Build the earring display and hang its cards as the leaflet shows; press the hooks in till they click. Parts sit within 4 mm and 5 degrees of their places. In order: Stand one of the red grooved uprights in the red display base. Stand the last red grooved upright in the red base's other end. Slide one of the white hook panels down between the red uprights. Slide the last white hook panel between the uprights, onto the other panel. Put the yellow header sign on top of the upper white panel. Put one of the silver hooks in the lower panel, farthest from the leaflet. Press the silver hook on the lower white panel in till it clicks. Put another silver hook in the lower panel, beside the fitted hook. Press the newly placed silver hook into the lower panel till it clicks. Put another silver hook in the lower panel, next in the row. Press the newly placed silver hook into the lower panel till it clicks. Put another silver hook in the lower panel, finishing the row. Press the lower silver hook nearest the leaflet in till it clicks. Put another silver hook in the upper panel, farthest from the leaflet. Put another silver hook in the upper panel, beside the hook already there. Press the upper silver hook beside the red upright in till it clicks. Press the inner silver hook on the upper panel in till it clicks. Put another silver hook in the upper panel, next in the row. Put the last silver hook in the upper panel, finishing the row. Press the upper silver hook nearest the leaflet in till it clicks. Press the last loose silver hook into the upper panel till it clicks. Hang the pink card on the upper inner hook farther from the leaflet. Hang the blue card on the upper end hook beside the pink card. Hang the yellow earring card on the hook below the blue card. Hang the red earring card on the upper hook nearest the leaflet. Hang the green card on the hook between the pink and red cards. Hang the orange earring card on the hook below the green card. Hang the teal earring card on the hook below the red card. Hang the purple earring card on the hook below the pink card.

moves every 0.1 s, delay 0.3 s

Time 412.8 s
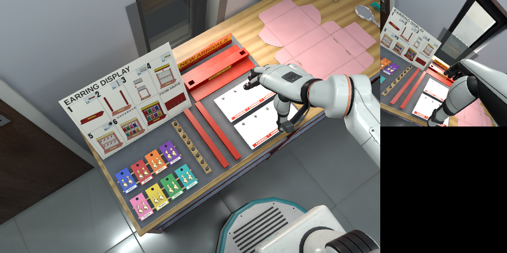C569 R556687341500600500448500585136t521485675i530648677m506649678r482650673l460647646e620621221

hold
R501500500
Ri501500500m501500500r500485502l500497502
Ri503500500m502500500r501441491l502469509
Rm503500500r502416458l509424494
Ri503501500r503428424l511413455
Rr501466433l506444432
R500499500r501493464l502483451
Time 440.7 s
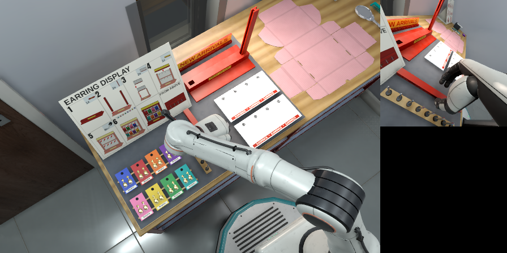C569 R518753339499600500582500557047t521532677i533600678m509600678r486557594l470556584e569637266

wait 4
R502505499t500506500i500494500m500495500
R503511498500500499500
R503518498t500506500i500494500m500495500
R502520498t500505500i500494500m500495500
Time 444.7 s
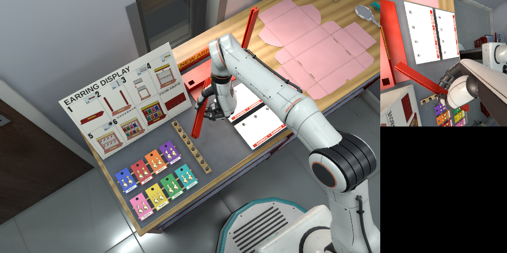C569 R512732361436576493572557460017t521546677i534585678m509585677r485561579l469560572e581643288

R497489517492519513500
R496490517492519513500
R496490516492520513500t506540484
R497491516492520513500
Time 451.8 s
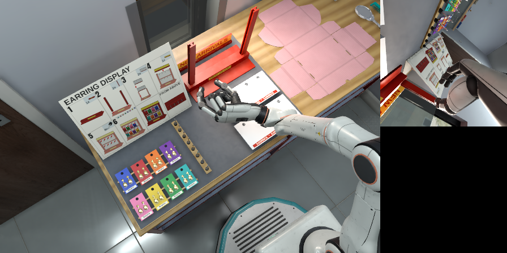C569 R519724374444499583417500444046t521532677i534601678m509600678r486558590l469556580e599634284

hold
R501499499r500499501
Rl501499501
B503503501
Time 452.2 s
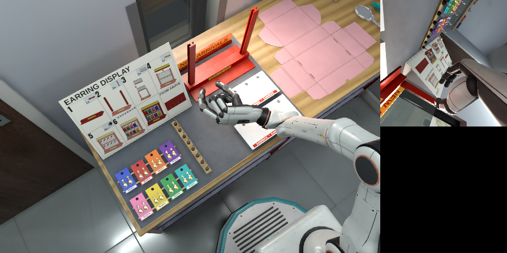C569 R520724373444499583417500444047t521532677i534601678m509600678r486558593l469556584e599634284

B511511503
B522522506
B531532509
B536538511
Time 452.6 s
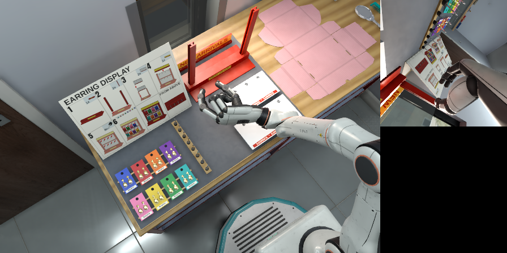C569 R517724373444498583417500444047t521532677i534601678m509600678r486557594l470555585e597634284

B537539511
B533534509
B525525507
B514515505
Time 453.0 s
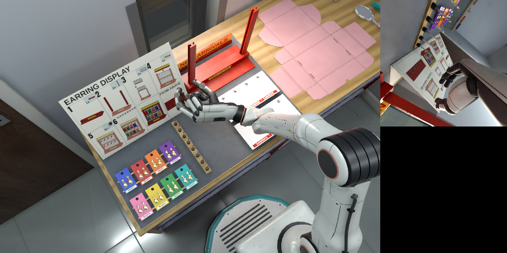C569 R491724375441499581419500441047t521532677i534601678m509600678r486557594l470555585e574634288

R503498499500500500500
hold
hold
hold
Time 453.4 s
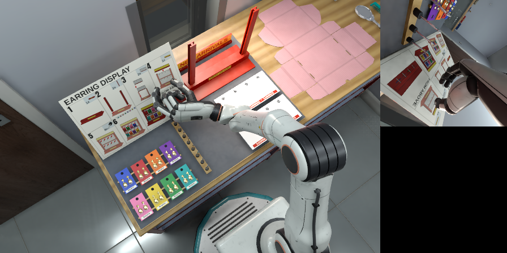C569 R478724375440499580420500440047t521532677i534601678m509600678r486557594l470555585e563634289

hold
hold
hold
hold
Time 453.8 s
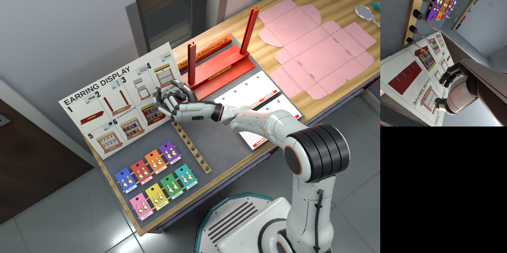C569 R479724375440499580420500440047t521532677i534601678m509600678r486557594l470555585e563634289

hold
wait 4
R506500499500498498500t500498500i500502500m500503500
R514501498499496494500t500493500i500507500m500508500
R525502497498493490500t500487500i500512500m500513500
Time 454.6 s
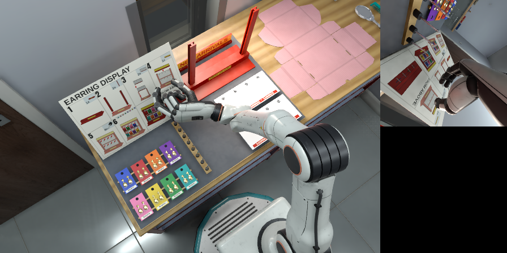C569 R479724375440499580420500440047t521532677i534601678m509600678r486557594l470555585e563634289

R533504496497490486500t500484500i500516500m500516500
R540504497497487482500t500482500i500517500m500517500
R544505497496486480500t500482500i500518500m500518500
R544506496496486480500t500482500i500518500m500518500
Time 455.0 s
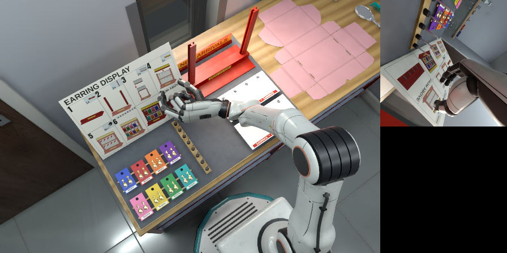C569 R488726373433510573427510432071t521521677i534612678m509613678r486557594l470555585e569631286

R543505496496487479500t500484500i500516500m500516500
R543505497496487479500
R543505497496486479500
R542506497496486479500
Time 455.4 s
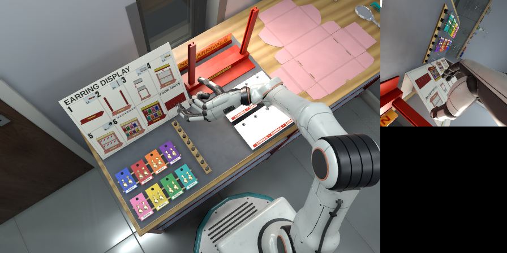C569 R507730371425534557449525418116t521498677i534636678m509635678r486557594l470555585e576629282

R542506497496487479500
R541507496496487479500
R540507496496486479500
R540507496496486478500
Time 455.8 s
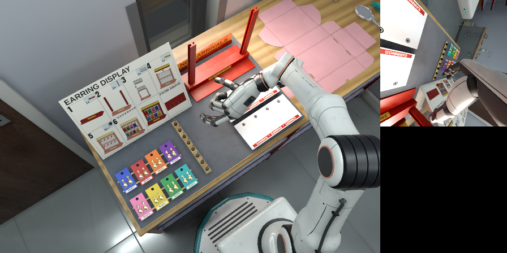C569 R526734368430559540476533409125t521493677i534640678m509640678r486557594l470555585e578629284

R539508496496486478500
R539509495496486479500
R538509495496486479500
R538510495496486479500
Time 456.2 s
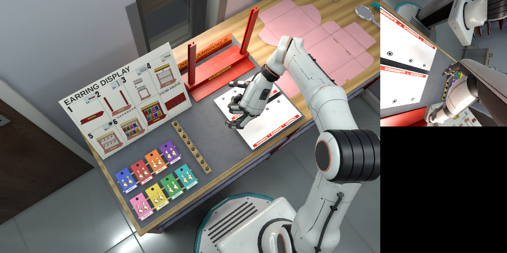C569 R545738366445580523506531405125t521493677i534640678m509640678r486557594l470555585e577632288

R537511495496487479500
R535512495496487479500
R532513495497487480500
R527514495497488483500
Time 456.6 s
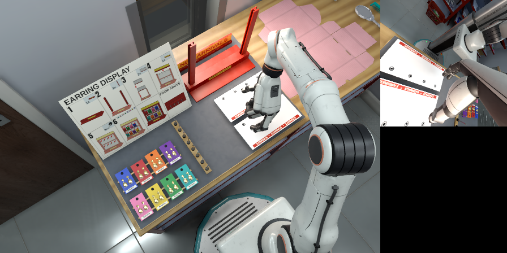C569 R563743364468594509533520408125t521493677i534640678m509640678r486557594l470555585e575634292

R521513496497491486500
R514511497498493489500
R509510497499495491500
R505506497499497494500
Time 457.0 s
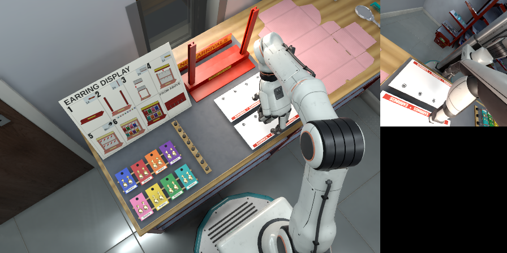C569 R577749362491600502552506415125t521493677i534640678m509640678r486557594l470555585e572637295

R503504498
R501502499500499499500
hold
hold
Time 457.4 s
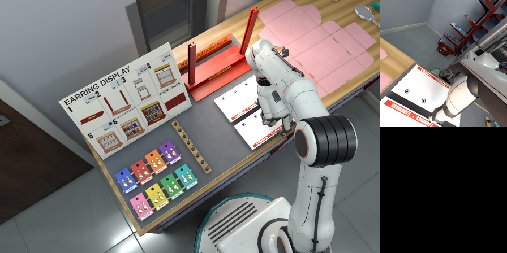C569 R580753361499600500556500417125t521493677i534640678m509640678r486557594l470555585e571638297

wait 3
R500499498
hold
hold
R500500499
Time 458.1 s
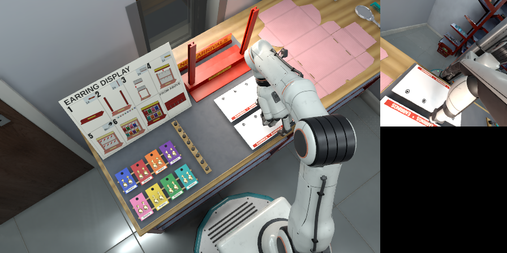C569 R580753361500600500557500418125t521493677i534640678m509640678r486557594l470555585e571638297

hold
hold
R500499499
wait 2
R502505497
R503511495
R504516495
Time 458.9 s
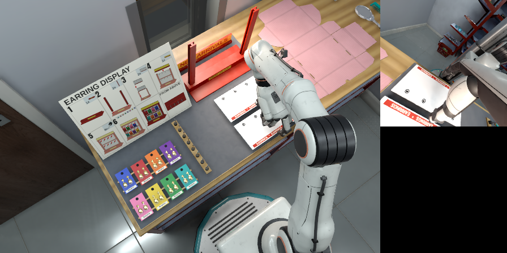C569 R580753361500600500557500418125t521493677i534640678m509640678r486557594l470555585e571638297

R503516496
R501514498
R500510500
R499507501500499499500
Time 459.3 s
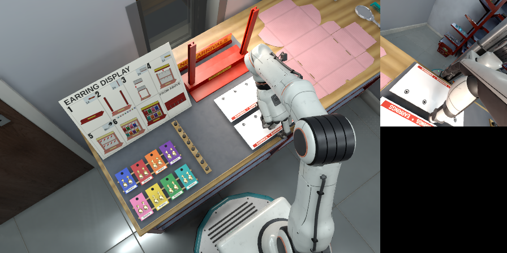C569 R581759360500600500557500418125t521493677i534640678m509640678r486557594l470555585e571639298

R499505500
R499501500500500500500t501500500
R500499499
hold
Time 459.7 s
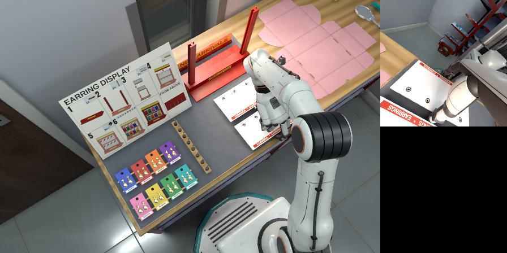C569 R581763360501600500558499418125t521493677i534640678m509640678r486557594l470555585e570641300

hold
Rt500502500i500498500m499498500
Rt500504500i500496500m499496500
Rt500504500m500496500
Rt500504500i500496500m500495500
Rt500505501i500499500m500498500
Rt500517502i499493501m500492500r500501497l500501497
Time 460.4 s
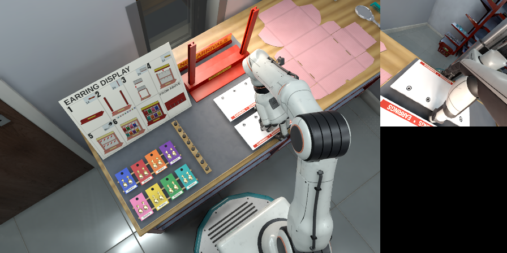C569 R581763360500600500557500418120t521495676i534636678m509637678r486557594l470555585e570641300

Rt501530502i499487502m500486500r500500496l501500496
Rt501533501i499485502m500483499r500500496l501501496
Rt501532501i499483502m500482499r500500496l501501496
R500498500r500500496l501501496
R500495500r500501496
R500487500500500500500r500501496l500501497
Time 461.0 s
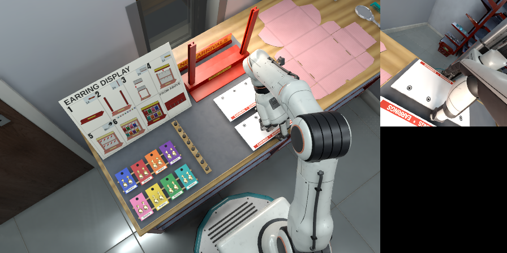C569 R581763360500600500557500418116t521499677i534636678m509637678r486557590l470556581e570641300

R499478501501500501500t502531501r500501496l500501497
R497469503502499504500
R494462507504498507500r500501496l500501497
R489457513508498511500
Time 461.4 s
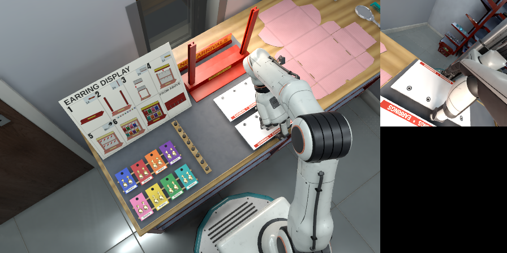C569 R580760360500600500557501418116t521499677i534636678m509636678r486558585l470557576e571639298

R485456518511498515500
R483457522513497517500r499502499l500501499
R482459523514497518500
R481459523516498517500
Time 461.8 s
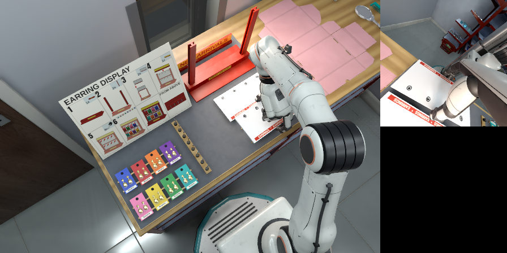C569 R576743365486599509559516420116t521499677i534636678m509636678r486559581l469559573e574632288

R480460523517498517500
R479461524518499516500
R479461525518500516500
R479462524518500515500
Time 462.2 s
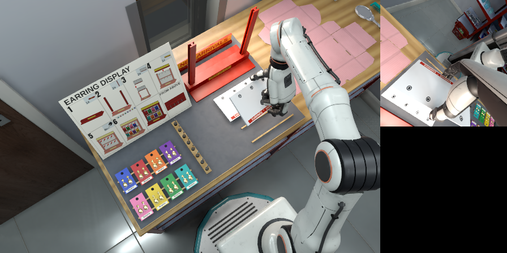C569 R566725377462588529554546429116t522499677i534636678m509636678r485560580l469560572e577626278

R478462525519501514500
R478463525520503514500
R477463525520504514500
R477463525520505513500
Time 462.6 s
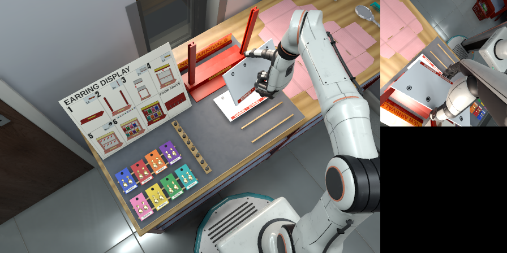C569 R555707389444567549540574446116t522499677i534636678m509636678r485560580l469560572e578623269

R476464525520505512500
R476467526519506511500
R476469525518507510500
R479475522516507509500
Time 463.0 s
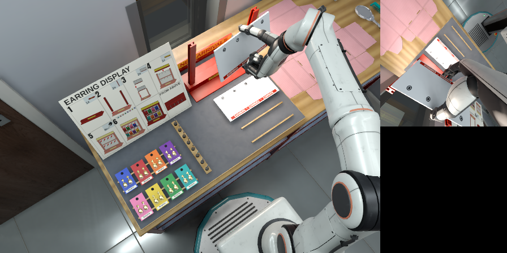C569 R545690401437538567521592468116t522499677i534636678m509636678r485560580l469560572e578621262

R482482519513506508500
R487491514510504506500
R490497510507503504500
R494501505504502502500
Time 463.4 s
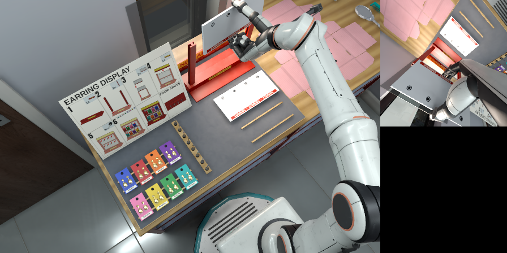C569 R535676413440511579506599491116t522499677i534636678m509636678r485560580l469560572e577621261

R497501502502501501500
hold
hold
hold
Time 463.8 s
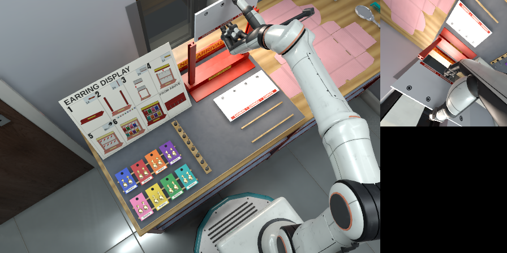C569 R531674417443501582501600500116t522499677i534636678m509636678r485560580l469560572e577621261

hold
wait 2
R500500499500501501500
hold
R500501499499500501500
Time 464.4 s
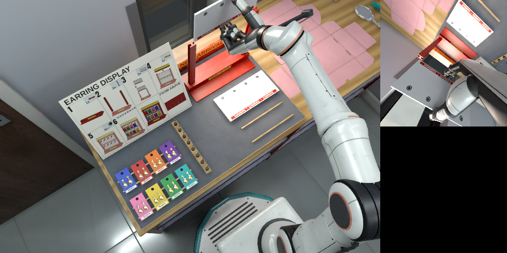C569 R531675417443500582500600500116t522499677i534636678m509636678r485560580l469560572e577621261

R500501499499500502500
R500502499499501502500
R500503498
R500504498
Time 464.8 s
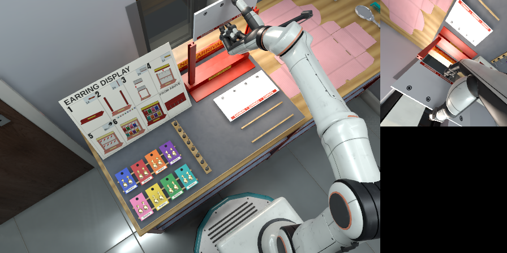C569 R530675418444500583498600499116t522499677i534636678m509636678r485560580l469560572e577621262

R500504499
R501504500
R502504500
R502504499
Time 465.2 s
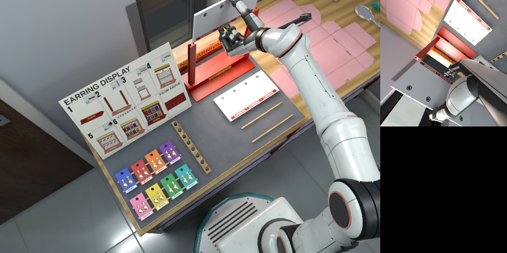C569 R530677417445500583497600498116t522499677i534636678m509636678r485560580l469560572e576621262

R501504499
R501504499
R501504499
R500502499
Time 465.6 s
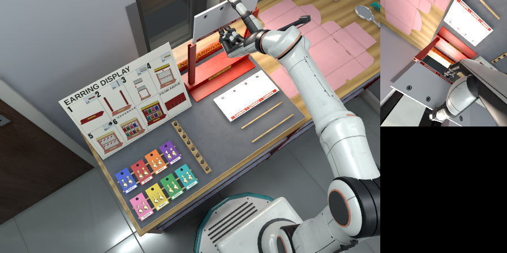C569 R531680418445500583497600498116t522499677i534636678m509636678r485560580l469560572e576622263

R500500499
hold
hold
R500502498
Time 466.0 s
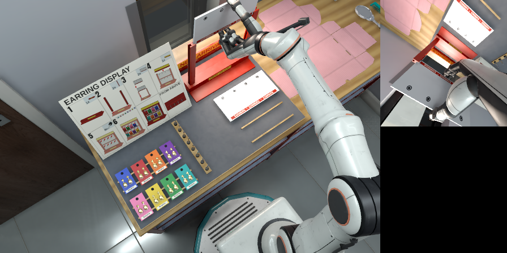C569 R531681418445500583497600498116t522499677i534636678m509636678r485560580l469560572e576622263

R500507498501500499500
R500514498501500498500
R500519499501500498500
R500526499501500498500
R500530499
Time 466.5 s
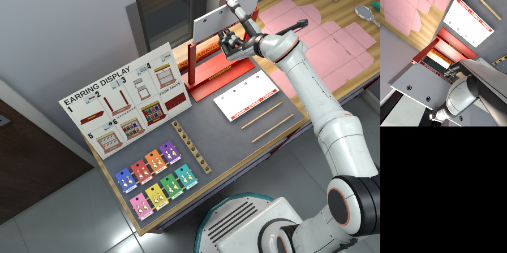C569 R531685417445500583499600499116t522499677i534636678m509636678r485560580l469560572e576622264

R500534498
R500534498
R500537498
R500535499
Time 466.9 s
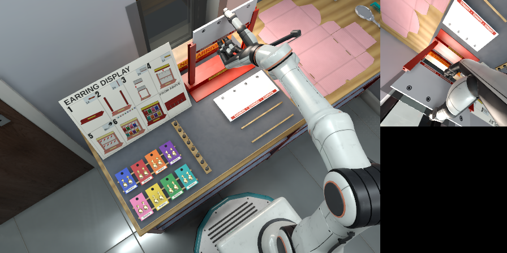C569 R530698418445500583500600500116t522499677i534636678m509636678r485560580l469560572e575623268

R501536499
R501536498
R500536498
R500534499500501500500
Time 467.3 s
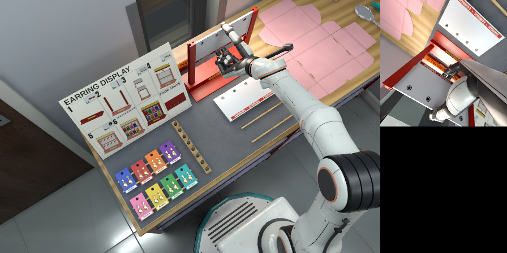C569 R530714418445500583501600500116t522499677i534636678m509636678r485560580l469560572e574625275

R500532498t500530501m499483500r500501499
R500525498
R500516498
R500508499
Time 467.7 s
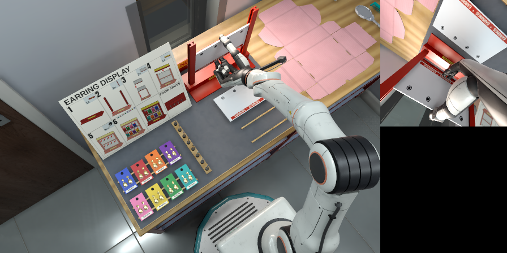C569 R530729418445500584500600500116t522499677i534636678m509636678r486560580l469560572e573629283

hold
hold
hold
hold
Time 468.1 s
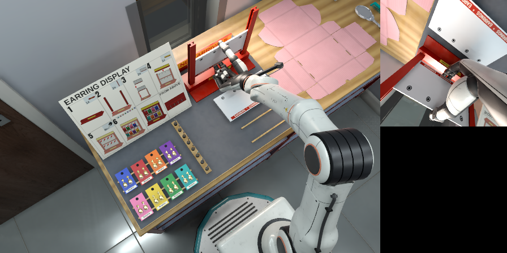C569 R530734418445500584500600500116t521498677i533635679m508636678r486561579l469560572e572631286

hold
Rt500523501i500488501m500488500
Rt500508501i500496501m500496500
Rt500499500i500501500m500501500
Rt500499500i500502500
Rt500499500i500502500m500502500
Rt500499500i500502500m500503500
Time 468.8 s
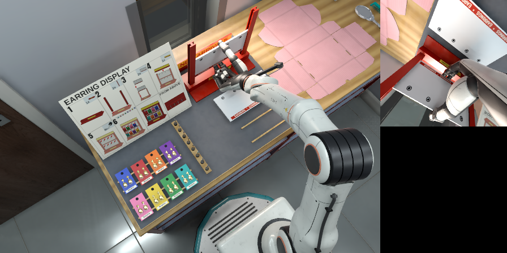C569 R530734418445500584500600500119t521496677i534637679m508636678r486561579l469560572e572631286

Rt500497500i500503500m500505500
R501499499m500506499
Rm500506499
Rm500506499
Rm500506500
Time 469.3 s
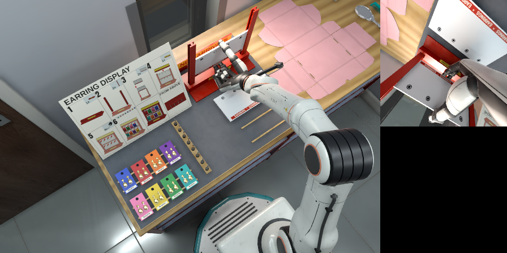C569 R530734418445500584500600500125t521493677i534641678m508638679r486561579l469560572e572631286

Rm500506500
Rm500506499r501500500l499500500
R501501498m500506499
R502501497
R503503495i500499501m500507499r499500500l501500500
R504504493l501500500
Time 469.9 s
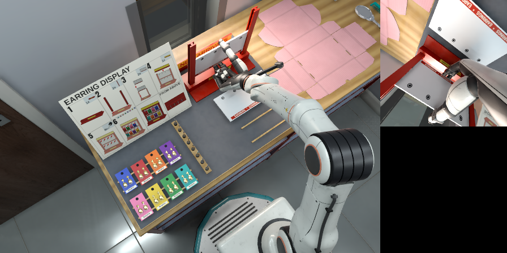C569 R530734418445500584500600500127t521492677i534641678m508640679r486561579l468560572e572631286

R506505490
R508504488i500499500
R510500486
R512497483499500499500
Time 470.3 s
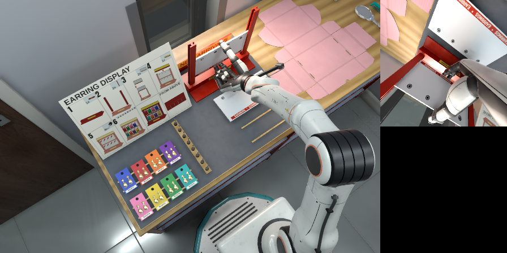C569 R531735416445500584501600500128t521492677i534642679m508642678r486561580l468560572e573630285

R512495482497500498500i500501499m500499500r500499502l501498503
R510495484495500497500t500499500i500502499m500497500r500498506l501499504
R507497489494499496500t500498500r500498505l501499506
R505497493493499496500i500502500r500498509l501499503
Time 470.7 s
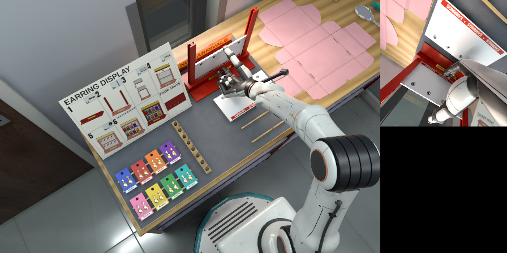C569 R536735409445502584502600498129t521492677i534640679m508647678r486561580l468560572e575627280

R505498495493500496500i500501500l502497505
R505498496493500495500m501499500r500499507l501498505
R504499496493500495500r500500503l501499506
R505498496493500495500r500500503l500500503
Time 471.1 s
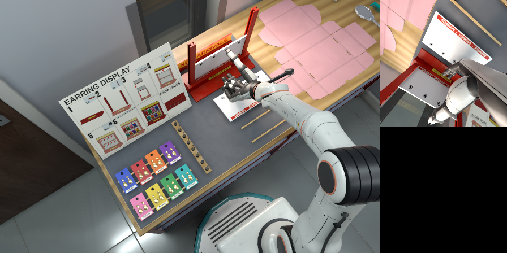C569 R539735405445513582507599489131t521490677i534643678m508644678r486558588l469557578e576625275

R506499496492500494500l500500502
R506500495491500494500
R507500494489500493500
R508501493487500491500
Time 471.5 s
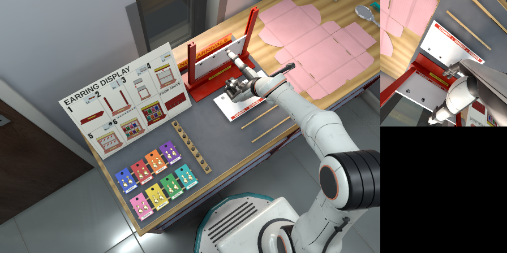C569 R541735403446526580515596478131t521490677i534643678m509643678r486557593l470556584e575625273

R510503493484500489500
R511504493482500488500
R512505493480500487500
R513506493479500486500
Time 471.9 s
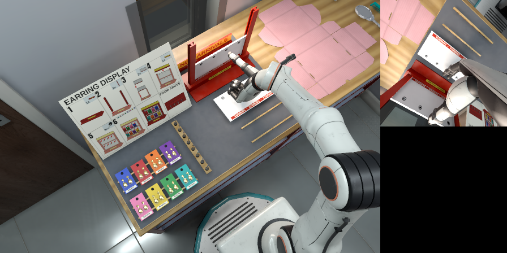C569 R545737399450546573527589462131t521490677i534643678m509643678r486557594l469556584e575625275

R512507494479500485500
R511508494480501485500
R511510495480501486500
R510511495479500486500
